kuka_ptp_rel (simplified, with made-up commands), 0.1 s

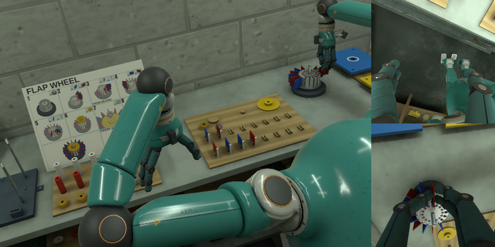R joints 132 94 -105 69 -69 97 25, 506 -523 93, -10 4 -99, -90 42 11, 0, tips 0 -7 145, 12 8 146, -12 7 146. L joints 149 109 -79 128 -51 111 -32, 311 319 208, 0 0 -100, 0 -100 0, 126, tips 0 75 145, 12 -74 147, -12 -74 147. Torso joints 366. Base. Camera -270 594 777, 71 -41 -57, -57 -81 -13

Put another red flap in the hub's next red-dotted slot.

R: PTP_REL {A1 -0.47, A2 0.01, A3 -0.04, A4 0.24, A5 0.08, A6 -0.56, A7 0.06}
